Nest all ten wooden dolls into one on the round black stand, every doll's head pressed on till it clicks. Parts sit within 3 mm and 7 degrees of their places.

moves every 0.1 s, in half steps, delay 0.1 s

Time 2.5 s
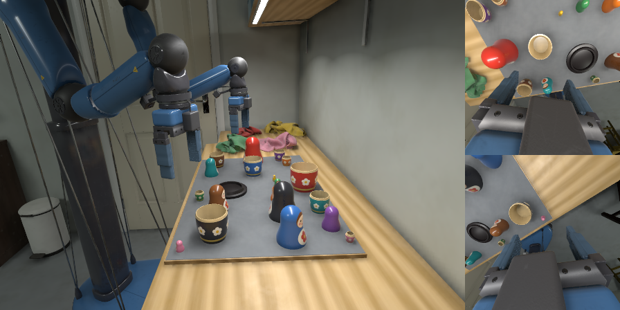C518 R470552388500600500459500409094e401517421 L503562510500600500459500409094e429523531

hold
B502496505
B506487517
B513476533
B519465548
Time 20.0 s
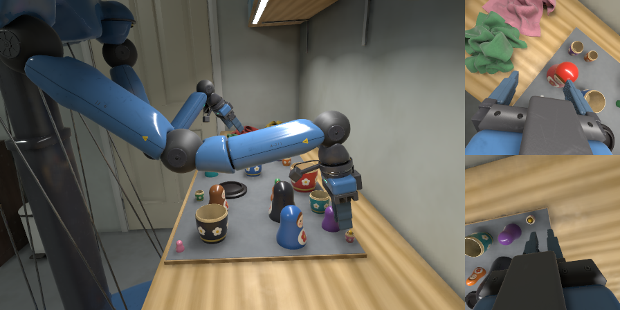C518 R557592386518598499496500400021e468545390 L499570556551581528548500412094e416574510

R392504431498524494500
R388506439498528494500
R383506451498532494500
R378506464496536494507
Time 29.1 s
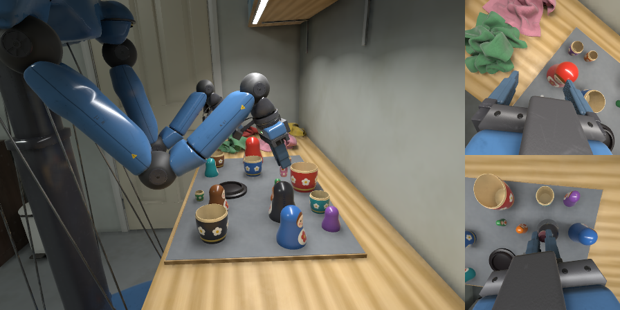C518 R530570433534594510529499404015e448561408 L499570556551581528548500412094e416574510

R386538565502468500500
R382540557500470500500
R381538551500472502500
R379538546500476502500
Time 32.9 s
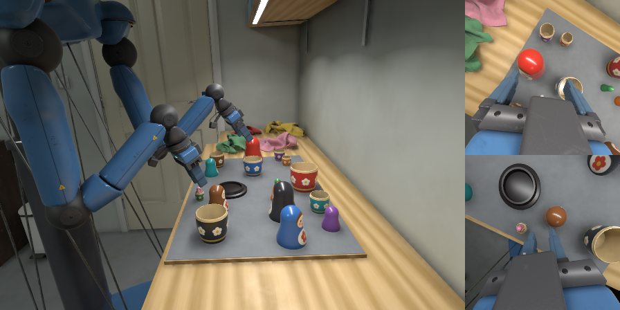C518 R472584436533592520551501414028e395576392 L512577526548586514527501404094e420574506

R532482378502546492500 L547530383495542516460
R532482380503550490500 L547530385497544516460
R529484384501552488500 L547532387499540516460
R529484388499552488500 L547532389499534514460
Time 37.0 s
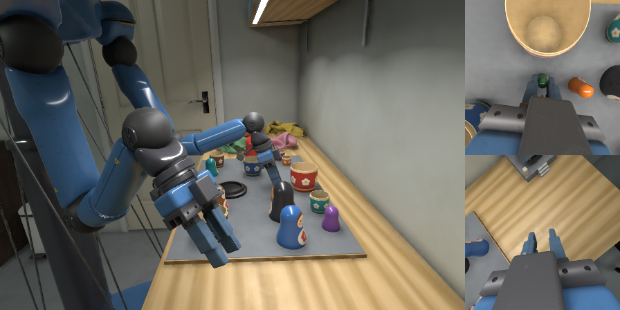C518 R495570336550581470449500414028e413574386 L533601473534594494481500402021e438568494

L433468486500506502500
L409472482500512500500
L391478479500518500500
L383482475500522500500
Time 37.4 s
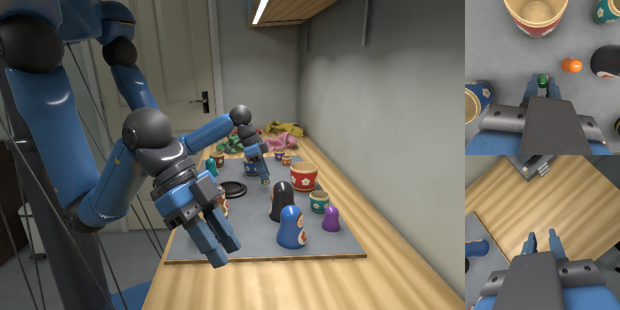C518 R495570336550581470449500414028e413574386 L517595469533594492475500403021e425573495

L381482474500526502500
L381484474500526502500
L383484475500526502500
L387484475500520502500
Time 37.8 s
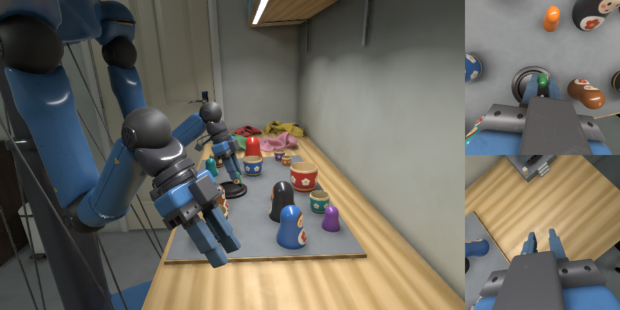C518 R495570336550581470449500414028e413574386 L492591464531594486458500409021e407576499

L397486478500514502500
L415490483500508502500
L435494488
L454496491500502500500
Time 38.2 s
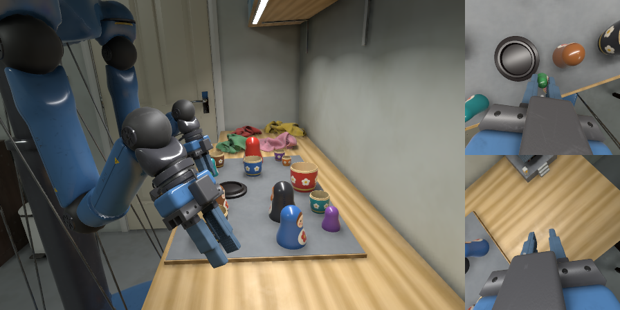C518 R494570336550581470449500414028e413574386 L473588460529594483450500413021e398576504

L472498494
L484500497
L492500498
hold
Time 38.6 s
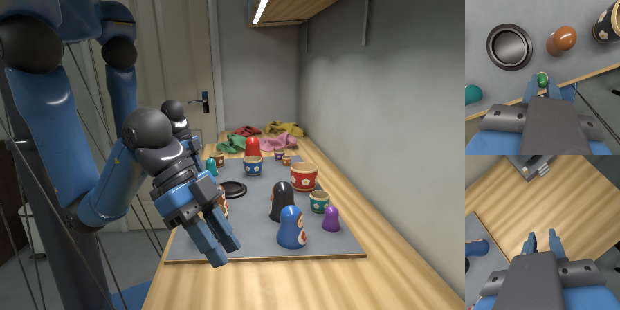C518 R495570336550581470449500414028e413574386 L466588459529594483449500414021e393575508

hold
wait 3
L500512500
L500526500
L500532500
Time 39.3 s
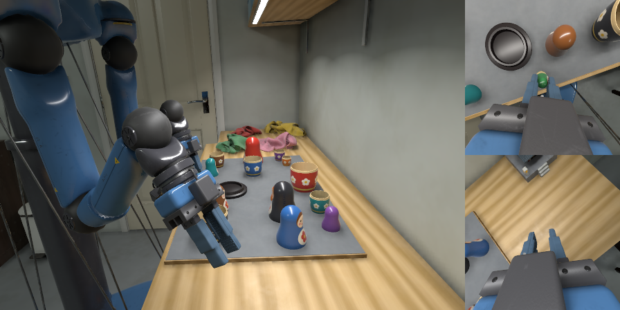C518 R495570336550581470449500414028e413574386 L466590458529594483449500414021e392575509

L500534500
L500530500
L498526502
L500520500
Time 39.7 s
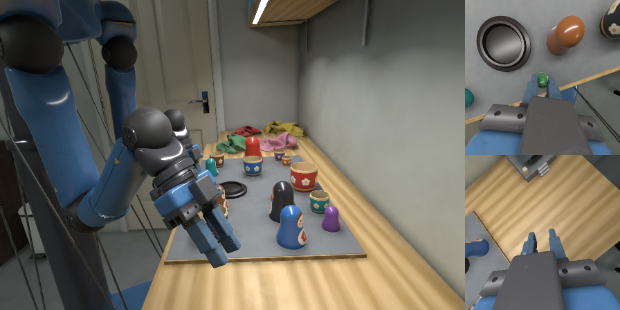C518 R495570336550581470449500414028e413574386 L466597458529594483449500414021e389575511

L500522502
L500522502500500502500
hold
hold
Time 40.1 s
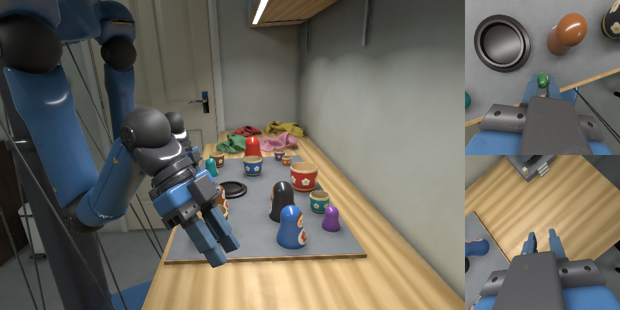C518 R494570336550581470449500414028e413574386 L466597458531593482449500414021e388574511

L500504502
L504484502
L520458507
L537438512
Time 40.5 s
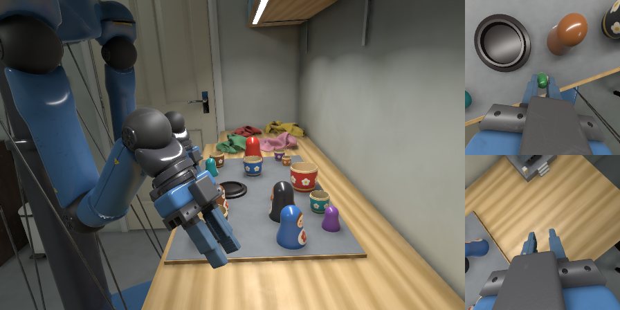C518 R495570336550581470449500414028e413575386 L467595459529594483449500414021e391575509

L568450526500494500500
L600472538500488500500
L617486547500482500500
L621494554502476498500
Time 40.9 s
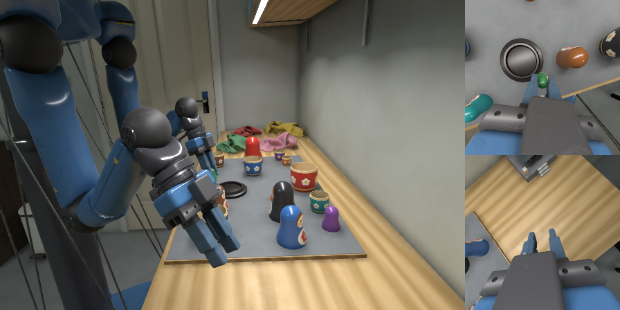C518 R494570336550581470449500414028e413574386 L484586465530594484454499411021e408576500

L618496560502470498500
L614496565500466498500
L608496573500462498500
L605496579502462498500
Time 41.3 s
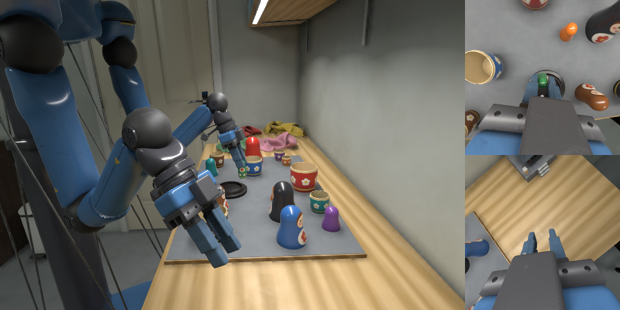C518 R495570336550581470449500414028e413574386 L509585479533594491476499403021e426573498

L601496586502464498500
L594496594500464498500
L586496600500468498500
L582496601500474498500
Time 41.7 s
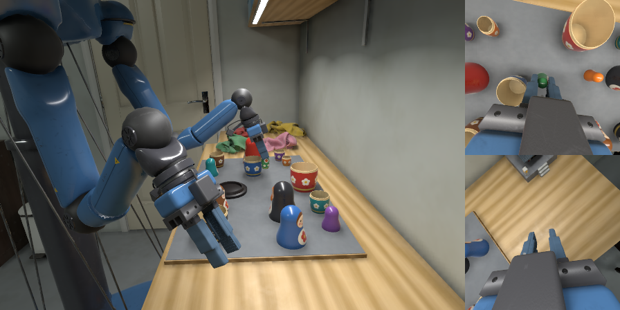C518 R495570336550581470449500414028e413574386 L531585498534594500502500400021e442566501

L576496603502480498500
L568498600502486498500
L555500586500492498500
L544502569
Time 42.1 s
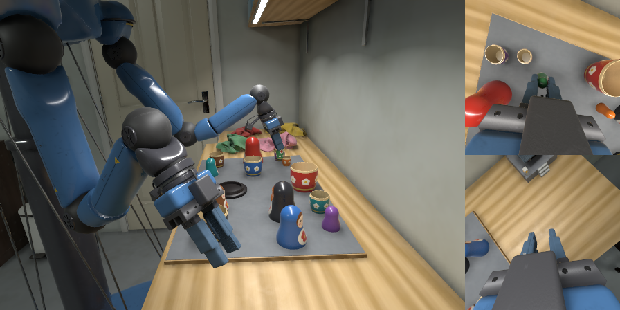C518 R495570336550581470449500414028e413574386 L546584520534594505515500401021e454559509

L529502548
L518502529
L509502515
L504500506
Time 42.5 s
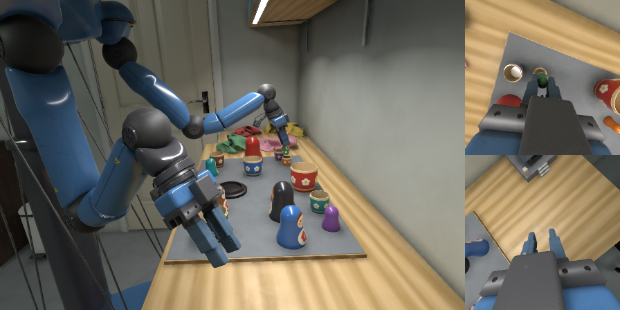C518 R495570337550581470449500414028e413574386 L552585530534594505516500401021e458556513

L502500502
hold
hold
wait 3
L498514498
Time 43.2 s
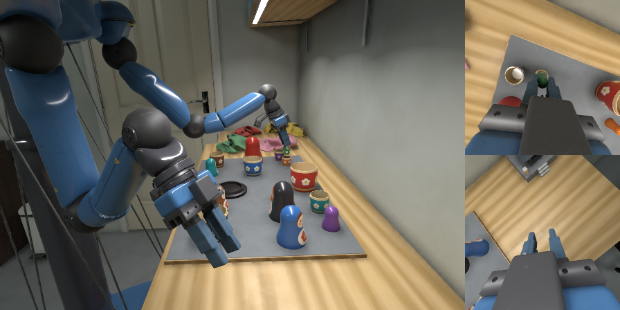C518 R495570336550581470449500414028e413574386 L553585530535594505516500401021e458555513

L498530498
L500542500
L500544500
L498538500
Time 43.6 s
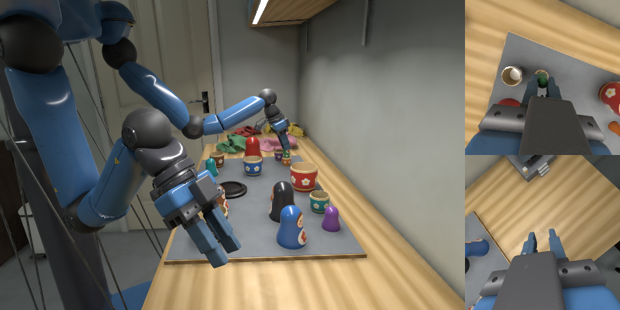C518 R495570336550581470449500414028e413574386 L553592530534594505516500401021e456557512

L500524500
L500512500
L500502500500500500513
hold
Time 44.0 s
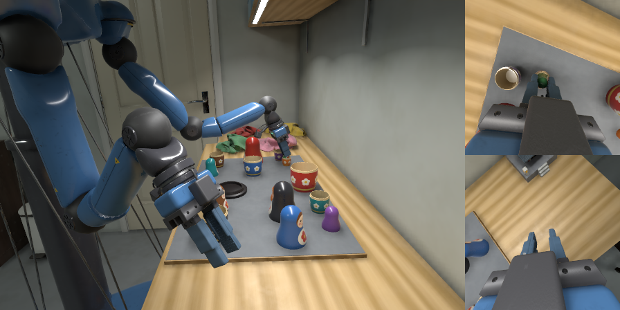C518 R495570337550581470449500414028e413574386 L553596530535594505516500401021e455558512

hold
hold
hold
hold
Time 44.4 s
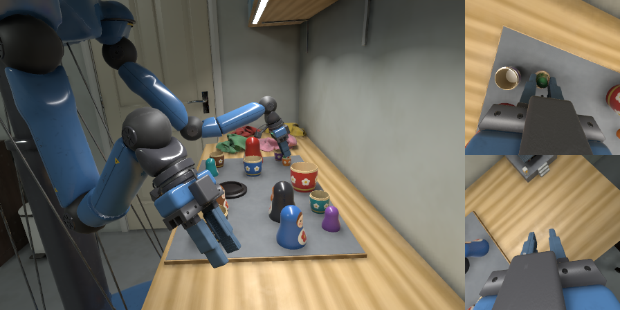C518 R495570336550581470449500414028e413574386 L553596530535594505516500401034e455558512

hold
hold
L498486498
L498468494
L495454482
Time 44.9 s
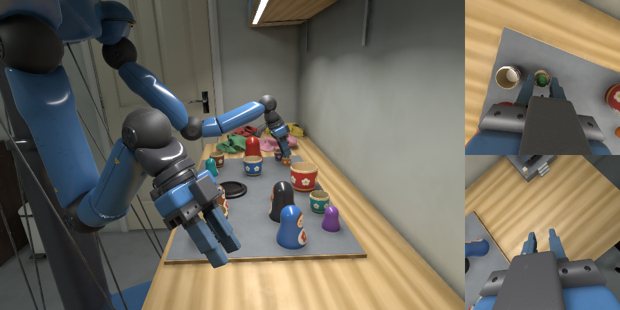C518 R495570337550581470449500414028e413574386 L552594530535594505516500401034e455558512

L490450463500500502500
L480466433500504502500
L474486404500510502500
L467502388500516504500
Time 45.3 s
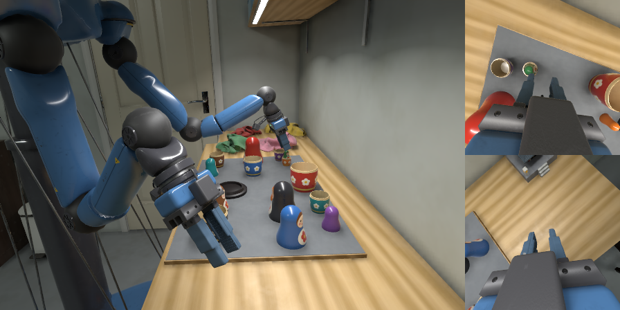C518 R495570337550581470449500414028e413574386 L549586516534594504512500401034e454559507

L465506382500520506507
L465510380499522508500
L465508380499524508500
L465510380500524506500
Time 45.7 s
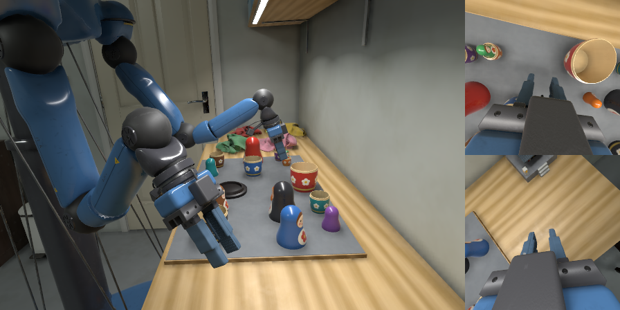C518 R495570336550581470449500414028e413574386 L541588489529596499496500400035e450562497

L465512382500522506500
L467512386500518506500
L469512394500512504500
L473510412500506502500
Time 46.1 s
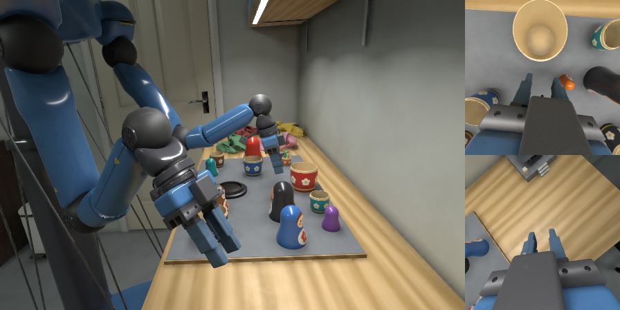C518 R495570336550581470449500414028e413574386 L535590467526597496484501401041e448562490

L480510433
L487506453498502500500
L492502471
L495502486
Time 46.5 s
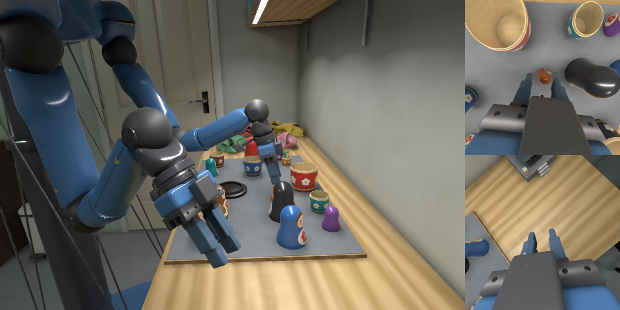C518 R495570336550581470449500414028e413574386 L530592453525597495481500402041e446562484

L498500494
L500500498
hold
hold
hold
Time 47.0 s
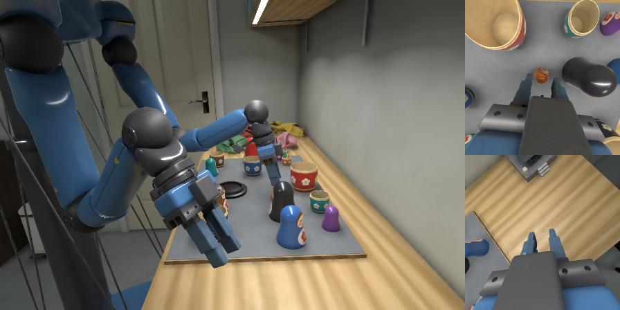C518 R495570336550581470449500414028e413574386 L530592452525597495481500402041e446562484

hold
L500510500
L498522500
L498532500
L500538500
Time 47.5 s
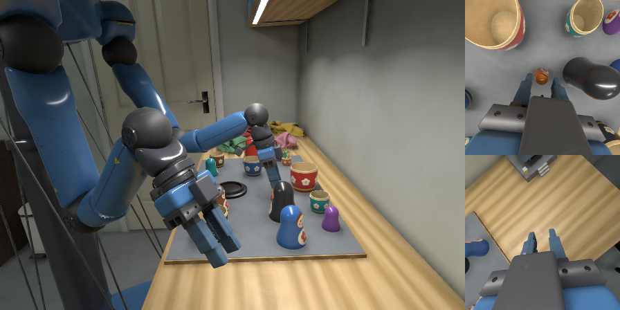C518 R495570336550581470449500414028e413574386 L530595452525597495481500402041e445563484

L500532500
L500522500
L500510500
hold
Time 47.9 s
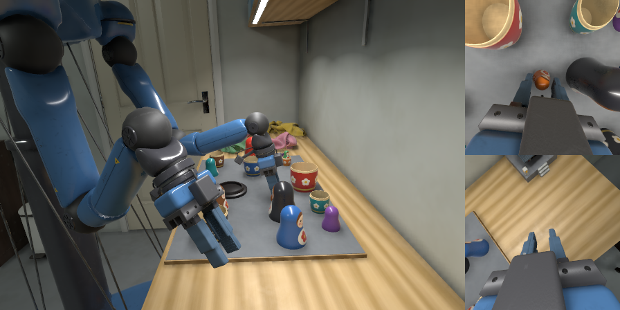C518 R495570336550581470449500414028e413574386 L530602452525597495481500402041e444564485

hold
L500500500500500500460
hold
hold
L500498500
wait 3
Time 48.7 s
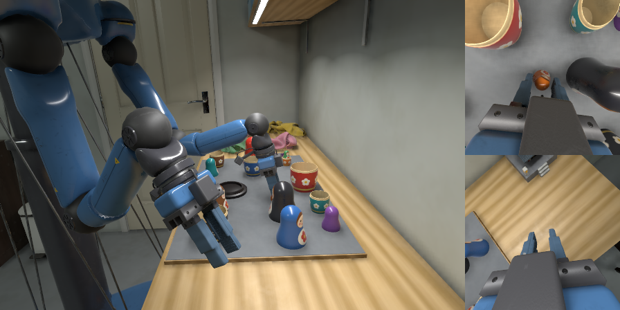C518 R495570336550581470449500414028e413574386 L530602452525597495481500402036e444564485

hold
hold
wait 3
L502486506
L503470516
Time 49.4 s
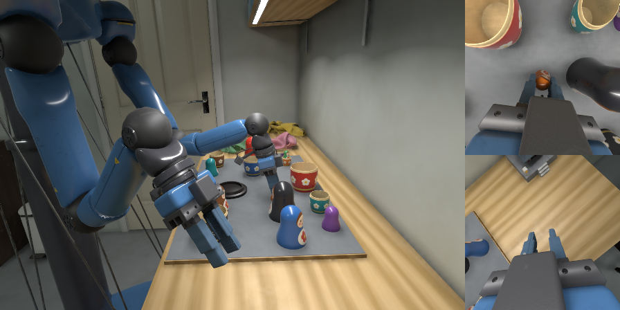C518 R495570336550581470449500414028e413574386 L530602452525597495481500402028e444564485

L508454533500498500500
L515444553500496500500
L521436573500494500500
L526434592500490500500
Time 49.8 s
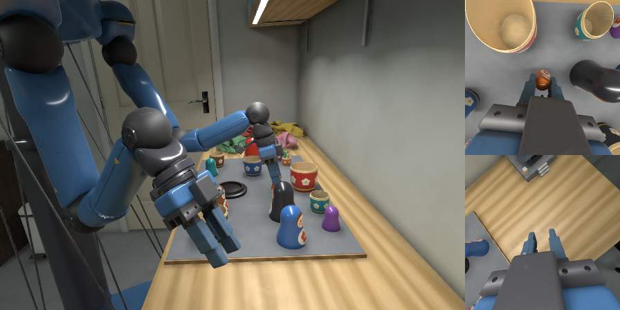C518 R495570336550581470449500414028e413574386 L532593459525597495483500402028e446563487

L530444604502484500500
L531462610502480500500
L533482614500478500500
L533496616500476500500
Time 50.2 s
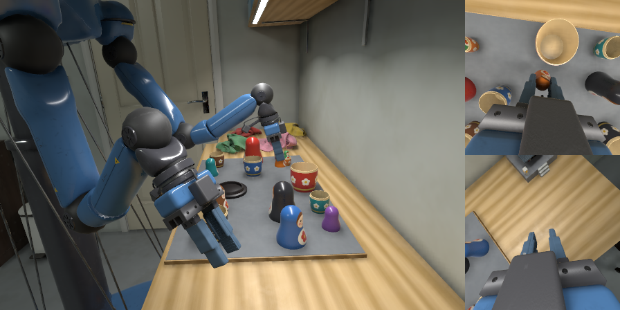C518 R495570336550581470449500414028e413574386 L540580484526597499496500400028e454559496

L535502618502476500500
L535504616502478500500
L531504610500484500500
L528502602500490498500
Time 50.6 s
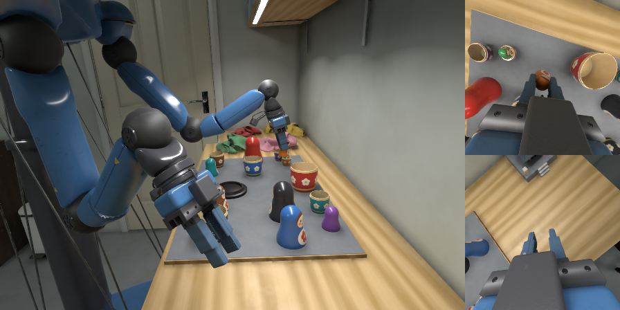C518 R495570336550581470449500414028e413574386 L547581510525597503513500401028e459555506

L523500586500494498500
L518502567
L513500545
L508500527
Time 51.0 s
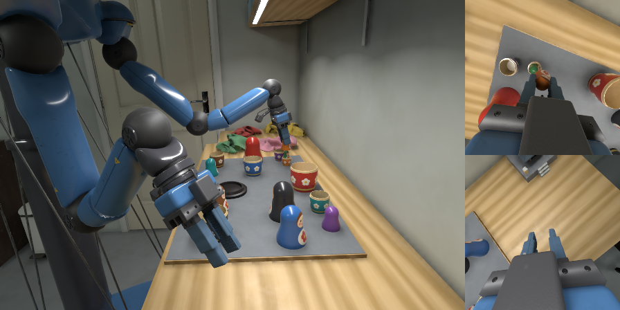C518 R495570337550581470449500414028e413574386 L551582526525597504516499401028e462552512

L505498514
L502500506
L500500502
hold
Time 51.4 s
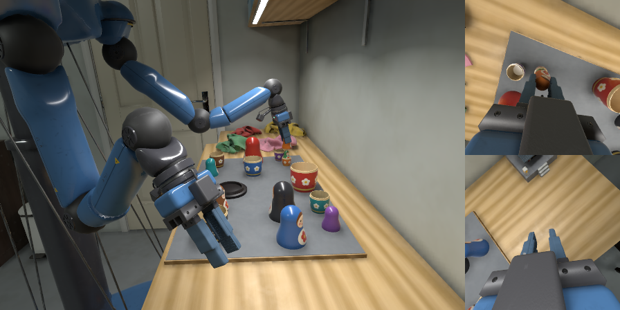C518 R495570336550581470449500414028e413574386 L553582530526597504516500401028e463551514

hold
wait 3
L498514500
L498532500500500502500
L500544500
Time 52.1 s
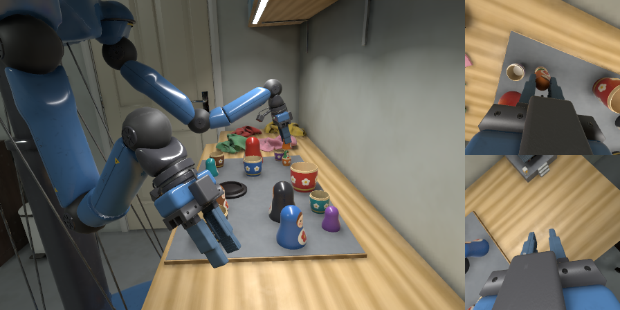C518 R495570336550581470449500414028e413574386 L553583530526597504516500401028e463551514

L502544500
L500538500
L498528500
L498524500
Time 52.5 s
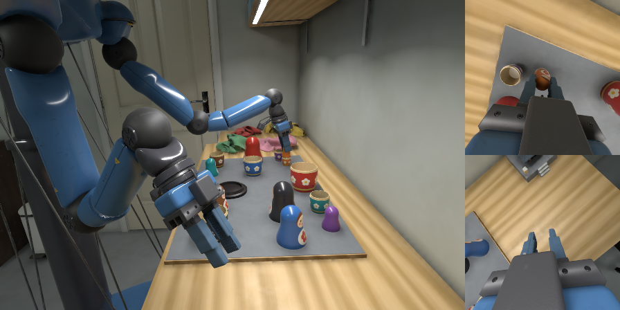C518 R495570337550581470449500414028e413574386 L553592530525597504516500401028e462552513

L498522500
L498524500
hold
hold
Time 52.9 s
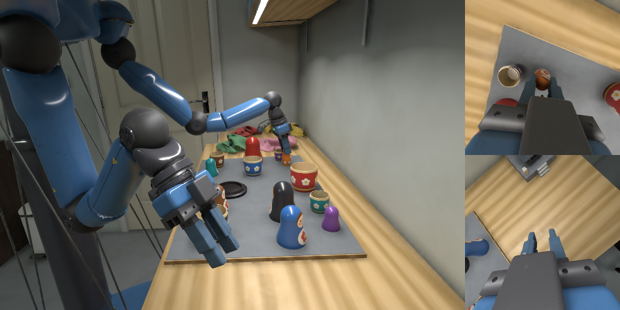C518 R494570336550581470449500414028e413574386 L553594530526596504516500401028e461553513

L498508500
L498492502
L498462508
L497432518
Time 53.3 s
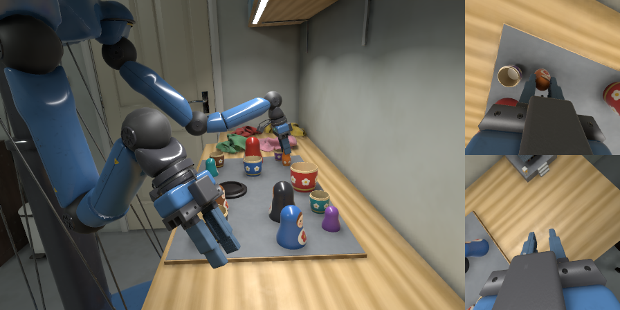C518 R495570337550581470449500414028e413575386 L553593530525597504516500401028e462552514

L488426537
L483438555
L482466559
L487492555
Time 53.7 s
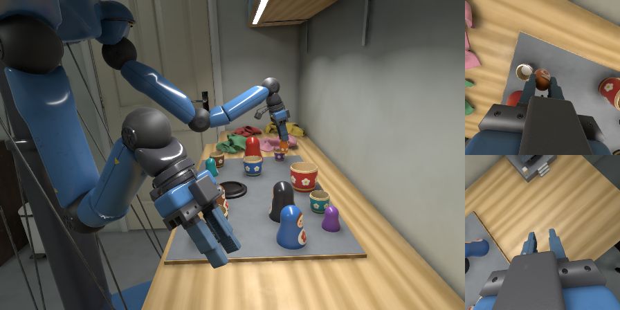C518 R494570336550581470449500414028e413574386 L550579539525597504516500401028e463550519

L489502541502500498500
L492504526
L495502512
hold
